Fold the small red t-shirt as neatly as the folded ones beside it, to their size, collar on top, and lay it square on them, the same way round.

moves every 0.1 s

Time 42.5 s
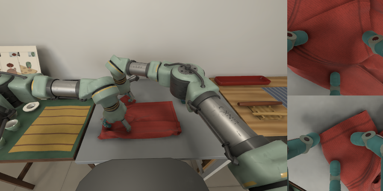C542 R475615372499597524504524403052t500466647i530517646m471517647e536551322 L476614329505598520521479596087t500552647i545474647m455474647e404551308

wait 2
L501500499
L501502499
L501503499
L501503499
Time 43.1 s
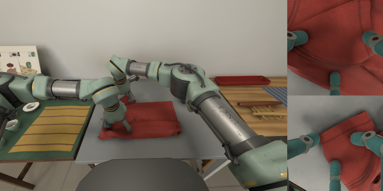C542 R475615372499597524504524403052t500466647i530517646m471517647e536551322 L476615329505598520521479596087t500552647i545474647m455474647e404551308

hold
L501501499
hold
hold
Lm499500500
L501499499i500499500m499499499
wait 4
R501500498
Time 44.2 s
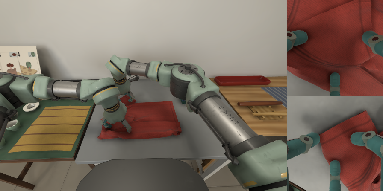C542 R475615372499597524504524403052t500466647i530517646m471517647e536551322 L476615329505598520521479596088t500552647i545474647m455474646e404552308

R501502498
R501504499
R501504499
R501503499
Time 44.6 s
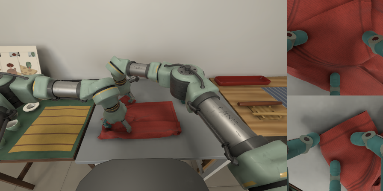C542 R475616372499597524504524403052t500466647i530517646m471517646e536552322 L476615329505598520521479596088t500552647i545474647m455474646e404552308

R501502498 Lm500500501
R501502498
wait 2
R502501499i500501501m499501501 L501500500
R501501500 Lm499500500
R501501502
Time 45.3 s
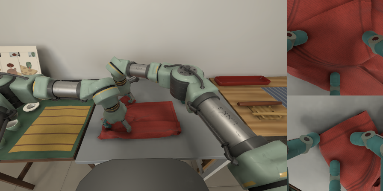C542 R475616372499597524504524403051t500466647i529516646m471516646e536552322 L476615330505598520521479596088t500552647i545474647m455474647e404552309

R500501504m499502501
R500501505i500501501
R500501506
R500501506
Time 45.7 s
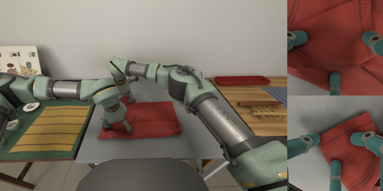C542 R474616374499597524504524403051t500466647i529517647m471517647e534552322 L476615330505598520521479596088t500552647i545474647m454474647e404552309

R500501506
R500501506
R499501506m498500500
R499501507i501500500
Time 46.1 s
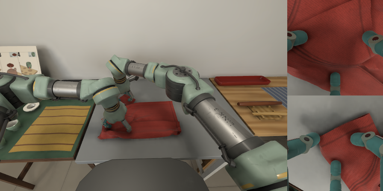C542 R474616376499597524504524403052t500466647i529518647m471518647e532552321 L476615330505598520521479596088t500552647i545474647m454474647e404552309

R500501507501500500500 Lm500500499
R500501507m498499501
R500501505
Ri501499500m499498501 Li500498499m499499500
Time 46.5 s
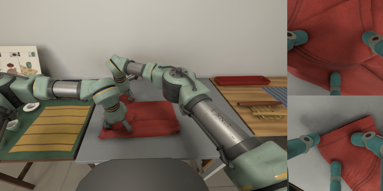C542 R473616378499597524504524403053t500466647i529518647m470518647e530553320 L476615330505598520521479596087t500552647i545474647m455475646e404552309

Lm499498500
Li500498500
Ri501499500
Lm499498501
hold
L501499498
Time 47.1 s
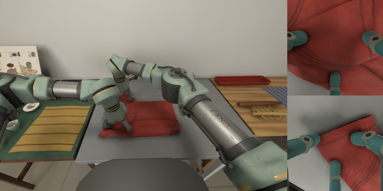C542 R473616378499597524504524403052t500466647i530517646m471517647e529553320 L476615330505598520521479596088t500552647i545473646m455474647e404552309

L501499496
Ri500499500 L501499495
Ri500499501 L501500494
L501500494
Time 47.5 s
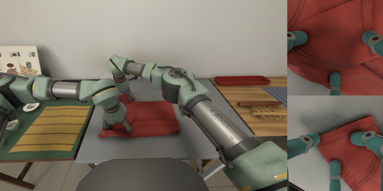C542 R473616378499597524504524403052t500466647i530517647m471517647e529553320 L476615329505598520521479596088t500552647i545473646m455474647e404552309

Rm498499500 L501500493
Ri500499500 L501499493
L501499493i500500501
Rm498500500 L501500493
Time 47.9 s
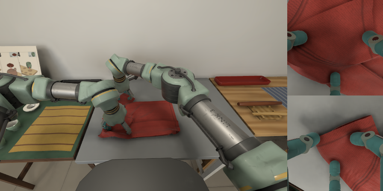C542 R473616378499597524504524403052t500466647i529517647m470516646e529553320 L476615327505598520521479596088t500552647i545474647m455474647e404552309

L501500494
Rm499500501 L501500494
L501499493i500499500
L501499493
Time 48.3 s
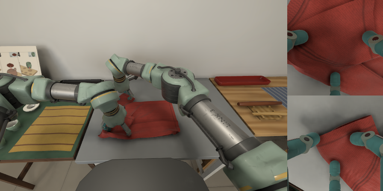C542 R473616378499597524504524403051t500466647i529516646m470516647e529553320 L476615325505598520521479596088t500552647i545475647m455474647e404552309

L501500493m499498500
L501500493i500498500
Rm499501501 L501500493
Ri501500501 Li500498499
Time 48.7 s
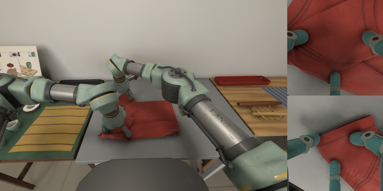C542 R473616378499597524504524403051t500466647i529516647m471517647e529553320 L476615323505598520521479595088t500552647i545475647m455474647e404552309

L501499496i500497499
Lm499498499
hold
R502501500m499501500
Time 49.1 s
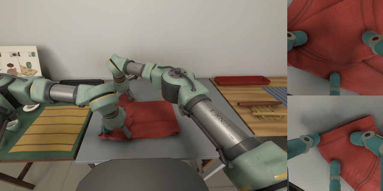C542 R473616378499597524504524403052t500466647i529517647m471517647e529553320 L476615323505598520521479596089t500552647i545473646m454473646e404552309

Ri501500500
Lm500501500
Ri501501500 Lm501501501
Li500499501
L501498499
L501497498
L501497497
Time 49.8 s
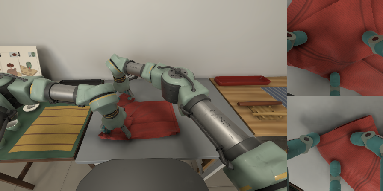C542 R473616378499597524504524403052t500466647i529517647m470517646e529553320 L476615323505598520521479596088t500552647i545473647m455473647e404552309

L501497496i501500500
L501498496
L500498496
L500499495
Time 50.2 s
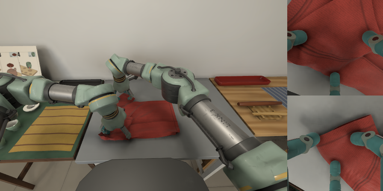C542 R473616378499597524504524403052t500466647i529517647m470517646e529553320 L476615322505598520521479596089t500552647i546473647m455473647e404552309

Rm499500501 L500499494i499500500
L501499493
L501499493
L501499493
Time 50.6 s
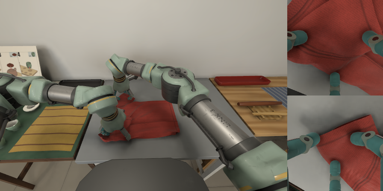C542 R473616378499597524504524403052t500466647i529517647m471517647e529553320 L476615320505598520521479596088t500552647i545474647m455473647e404552309

L501499492
L501499492
L501499491
L500499491
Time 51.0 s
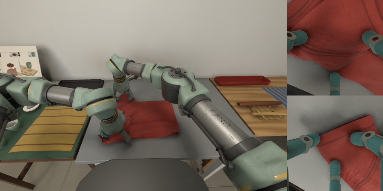C542 R473616378499597524504524403052t500466647i529517647m471517647e529553320 L476615318505598520521479596088t500552647i545474647m455473647e404552309

L500499491
L500499491
L500499491
L500499491
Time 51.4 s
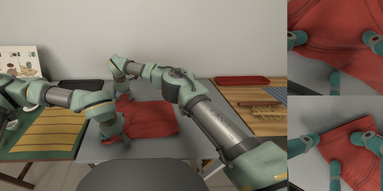C542 R473616378499597524504524403052t500466647i529517647m471517647e529553320 L476615315505598521521479595088t500552647i545474647m455473647e404552309

L500499491
L500499491
L501499491
L501499492
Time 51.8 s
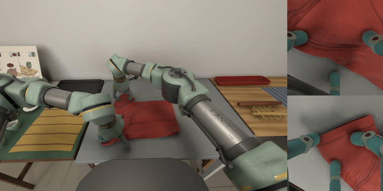C542 R473616378499597524504524403052t500466647i529517647m471517647e529553320 L476615313505598520521479596088t500552647i545474647m455473647e404552309

L501498492
L500496492
L500494492
L500491493
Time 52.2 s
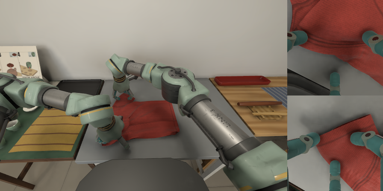C542 R473616378499597524504524403052t500466647i529517647m471517647e529553320 L476614310505598521521479595088t500552647i545474647m455473647e404552309

Ri500501500 L500489494
L499487495498499501500
Rm499501500 L498484496497498501500
L496480499495496501500
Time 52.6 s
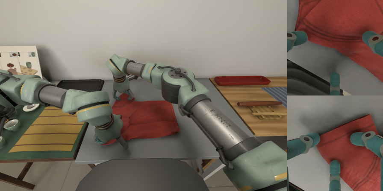C542 R473616378499597524504524403052t500466647i529517646m470517647e529553320 L475610309504598519520481596088t500552647i545473647m455473647e404550309

L494476501494495502500
L492472503493494502500
Ri501501501 L492471504493495502500
L494478503495496501500
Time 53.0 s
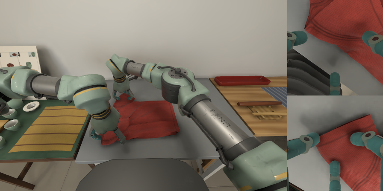C542 R473616378499597524504524403052t500466647i529517646m470517646e529553320 L473602310502599512515488598088t500552647i545473647m455473647e403545307

hold
Rm500500501
hold
L501498499
hold
R502499499 Li499501500m501501500
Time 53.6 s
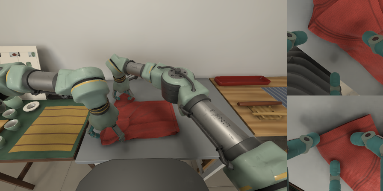C542 R473616378499597524504524403052t500466647i529517647m471517647e529553320 L472600310501599510513489599088t500552647i545473647m455473647e402543306

R502494499m500501500 L500498500t500495499i494504499m506504499
R502488499 L500497501t500497500i497502500m503502500
R502484499 L499496502t500493499i492505499m508505499
R502482499i500499500 L499496503t500499500i499501500m501501500
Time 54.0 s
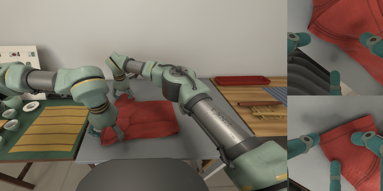C542 R473613378499597524504524403052t500466647i530518647m471517647e529551320 L471600310501599510513490599076t500547646i540477646m460477646e402542306

R503483498499500500500m500499500 L498496504t500499500
R505484498t500501500i499499499m501499500 L498497506t500499500i499501500m501501500
R511485497497500500500 L497497508499501500500t500495500i494504500m506504500
R518486496497500500500i497499499m502499499 L497498512499502501500t500496500i497502500m503502500
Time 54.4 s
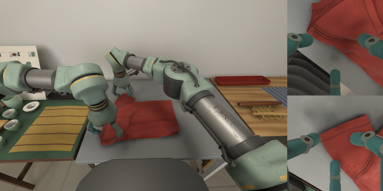C542 R475609378499597523504523403050t500467647i529517646m471517647e530549320 L470599313501599510514490599070t500544646i537479646m463479646e401542305

R526487494496500500500t500505499i493496498m506496498 L496498516499503501500t500494499i493504499m507504499
R532487492496500500500t500501500i499500500m501499500 L496498522499504501500t500499500i499500500m501500500
R538488491496500500500t500504499i496498499m504497499 L496498527499504501500t500497500i496502500m504502500
R541489491496500500500t500499500i502501501m499501501 L496498532499504501500t500500501i500500501m500500501
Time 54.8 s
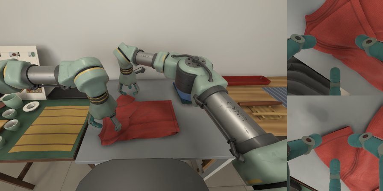C542 R484605376499598519504519402043t500470646i525515646m475514646e540545322 L469599319501600508518492598062t500541646i533481646m466481646e400541305

R544490491496500500500 L496498536499504501500t500498500i497502500m503502500
R544491490495500500500t500499501i501500501 L497498538499504501500t500491498i489506497m511506497
R543493490495500500500 L497499540499504501500t500495500i498501500m502501500
R542496490495500500500 L498498541499504501500t500494499i493504499m507504499
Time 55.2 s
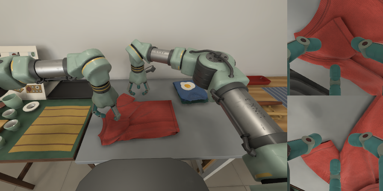C542 R497603374499599514504514401045t500469647i526515647m474515646e553542324 L468599331500600507522493597049t500535646i528484645m472484645e401540305

R541497491496500500500 L498499541499504501500t500502501i502499502m498499502
R541499490496500500500t500501500 L499498541499504501500t500499500i498501500m502501500
R541500490496500500500 L501499539499504501500t500494499i493504498m507504498
R542502489496500500500 L502499538499504501500t500496500i500500501m501500500
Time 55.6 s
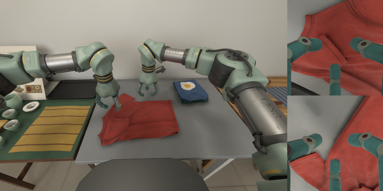C542 R509603371499599510504510401044t500470647i526515647m474515646e566541324 L467599344500600505526496596042t500531646i524486645m476486645e405539307

R543503489496500500500 L505501538499505500500t500497500i496503499m504502499
R543504489496500500500t500501500i499500500m501499500 L508502540499505500500t500502501i503498501m497498501
R542504489495500500500 L511505541499505500500t500500501
R539504490495500500500 L513507542498505500500t500501501i501499501m498499501
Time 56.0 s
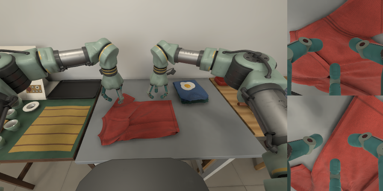C542 R522605368499600506504506400043t500471647i525515646m475515646e577542322 L469600356500600503531497595044t500531646i526485646m474485646e412539311

R535505491495500500500 L514508541499505500500t500497499i495503499m504502499
R529505492496500499500 L514509538499505500500t500499500i500500501m499500501
R523506494497500499500 L513510532499505500500t500494498i495503498m505503498
R517506495497500499500 L511510527499505500500t500501500i501500500m499500500
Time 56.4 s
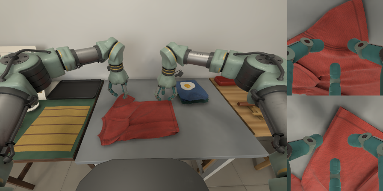C542 R531607366500600502504502400042t500471647i525515646m475514646e585542320 L473603368500600501536499593038t500528646i523487646m477486645e423541316

R512506496 L509511520t500500501i502499501m499500501
R509507497499500500500 L507511515t500501501i503498501
R506507497 L505512510m499499501
R504507497 L503511506
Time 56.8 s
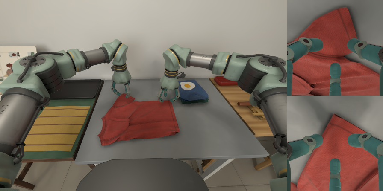C542 R534609366500600500504500400042t500471647i525515646m475514646e587544319 L475607373500600500538500592041t500529647i525486646m475486647e430543318

L502508503500500500500
hold
R500500499
hold
hold
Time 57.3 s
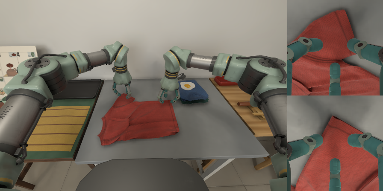C542 R534610365500600500504500400042t500471647i525515646m475514646e588545319 L476609374500600500538500592041t500529646i525485646m475485647e432545318

hold
hold
R498499499 L498498498
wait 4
R500501499 L500503499
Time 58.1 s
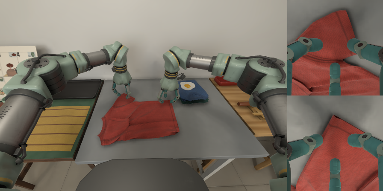C542 R534611365500600500504500400042t500471647i525515646m475514646e588545319 L475609374500600500538500592041t500529646i525485646m475485647e431545318

R500504499 L500506500
R500507499 L500510500
R500508499 L501511500
R500508499 L501512500
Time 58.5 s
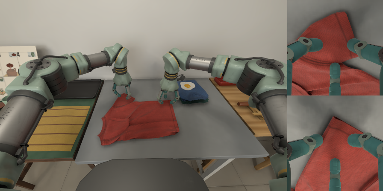C542 R534612366500600500504500400042t500471647i525515646m475514646e587546319 L475611374500600500539500592041t500529646i525485646m475485647e432546319

R500508499 L501512500
R500509499 L500511501
R500508499 L500511501
R500506499
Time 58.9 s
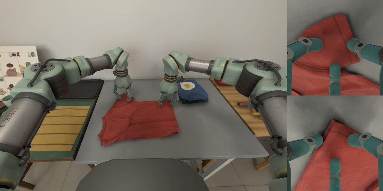C542 R534616366500600500504500400042t500471647i525515646m475514646e587548320 L476615375500600500538500592041t500529646i525485646m475485647e433549319

hold
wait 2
L500499498
hold
hold
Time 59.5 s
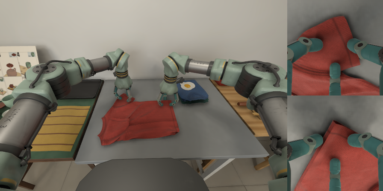C542 R534617366500600500504500400042t500471647i525515646m475514646e587548320 L476616375500600500538500592041t500529646i525485646m475485647e433550319

R499501498 L499501499
R499503498 L499503499
R499504498 L499504498
R500504499 L500504498
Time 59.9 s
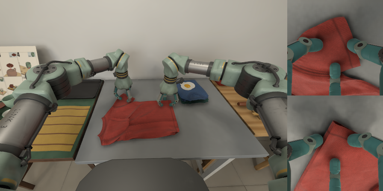C542 R534617366500600500504500400042t500471647i525515646m475514646e587549320 L476617375500600500538500592041t500529646i525485646m475486646e433550319

L500503498
R500503499i500500501 L500502499
hold
Rm500501501 Li500500501
R500502499 Lm499500501
hold
Lt500501501
hold
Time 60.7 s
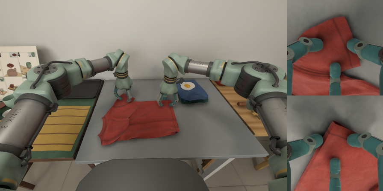C542 R534617366500600500504500400042t500471647i525514647m475514647e587549320 L476617376500600500538500592041t500528647i525486647m475486647e433550320

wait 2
Rt500502500i498499500m502500500 Lt500499500i499500500m501500500
Rt500505498i494497498m506497498 Lt500496498i495503498m505503498
R500502499t500509497i489494496m511494496 Lt500492498i490506497m509505497
Rt500511496i487492494m514492494 Lt500491497i489507496m511507496
Rt500509497i489493495 Lt500492498i490506496m510506496
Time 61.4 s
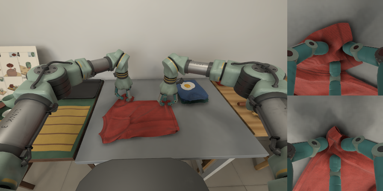C542 R534618366500600500504500400018t500481643i514508642m486508642e587549320 L476618376500600500538500592021t500520644i516491644m484491644e433551319

R500500499t500508498i490494496m510494496 L499501498t500490497i488507495m512507495
R500500498t500504499i496498499m504498499 Lt500495499i494503498m507504498
R500501498t500500501i501501502m500500502 L499501498t500499501i499500501m501501501
R500502499t500498502i504502503m497502503 Li503498503m498498503
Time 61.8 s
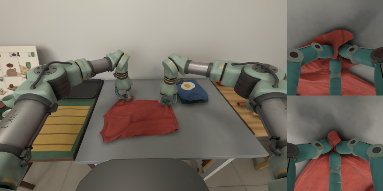C542 R534618366500600500504500400009t500485643i510505641m490505642e587549320 L476618375500600500538500592008t500514643i510494642m490495642e433551319

R500503499t500497502i505503503m496502503 Lt500503502i504498503m497498503
R499504499t500497502i504503503m496503503 L500502499500500501500t500503502i504498502m497498502
R499504499i504503503m495503503 Lt500503502i503498502m497498502
R499503499t500496502i505503503 Lt500503502i503498502m497498502
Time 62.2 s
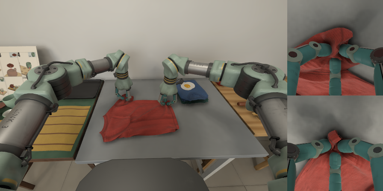C542 R534618366500600501504501400011t500484644i512507643m490506643e587550320 L476618376500600500538500592012t500515644i513493644m488493644e433551320

R500503499t500496502i505503503m494503503 Li503498502m496498502
hold
R500503499t500496502i505503503m494503503 L499502499t500504502i504498502m496498502
Rt500495502i506504503m493504503 Lt500506502i505497502m495497502
R500502499t500494502i507504503m492504503 Lt500507502i506497502m494496502
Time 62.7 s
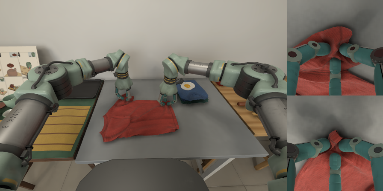C542 R534618366500600501504501400016t500482645i513508644m487508644e587550320 L476618376499600500538500592017t500517645i515492645m486492645e434551320

Ri507504503 Lt500507502i506497502m494496502
Rt500495502i508504504m492504504 Lt500506502i506497502m494496502
Rt500499501i504502503m496503503 Lt500504502i503498502m497498502
Rt500502499i499499500m501500500 L499502498t500499500i497502499m503502499
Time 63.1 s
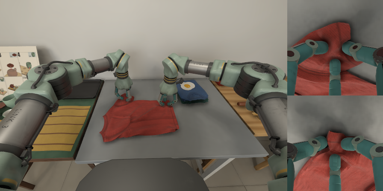C542 R534618366500600501504501400023t500479646i516509645m484509645e587549320 L476617376499600500538500592024t500520646i517490646m483490646e434551320

R500503498t500509497i492495497m508496497 Lt500494498i491505496m508505496
Rt500511495i489493494m512494494 Lt500490496i487507493m513508493
Rt500510496i489494495m511494495 Lt500491496i488507494m512507494
Rt500511495i488493493m512493493 Lt500490496i487507493m513507493
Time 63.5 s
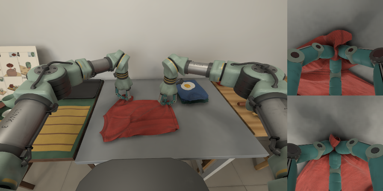C542 R534618366500600500504500400005t500488642i508504641m492505641e587550320 L476618375499600500538500592004t500512642i508496641m492496641e433551319

Rt500507498i491495496m509495496 L500500498t500493497i490505495m510505495
R500500499t500505499i493497497m507496497 Lt500494498i492504496m508504496
R500501499t500503499i495498498m505497498 L500501499t500496499i494503497m506503497
R500502499t500501500i497499500m503499500 Lt500498500i496502499m504501499
Rt500499501i499501501m500500501 Lt500500501i498501500m502500500
Rt500498502i501502502m498501502 L500502499t500501501i500500501m500499501
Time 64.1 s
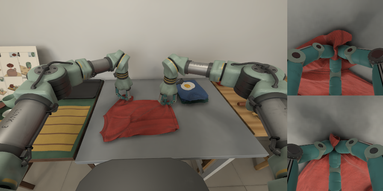C542 R534618366500600501504501400004t500488644i509504643m492504643e587550320 L476618376499600500538500592004t500512643i509495643m492496643e433551319

Rt500500501i500501501m499501501 Li499500500m501500500
Lt500498500i496502499m504502499
Rt500501500i499500500m501500500 Lt500497499i494503497m506503497
Rt500505498i494497497m506497497 Lt500492497i488507493m512507493
Rt500510495i488494493m512493493 Lt500487493i482510488m518510488
R500502499t500516490i480489486m520489486 Lt500482489i476514481m524513481
Rt500520487i476487481m524486481 Lt500480488i475514480m525514480
R500502499t500521486i474486479m525486479 Lt500480487i474515478m526515478
Rm526485479 L500501498t500480487
hold
R500502499 L499502498
Rt500521486
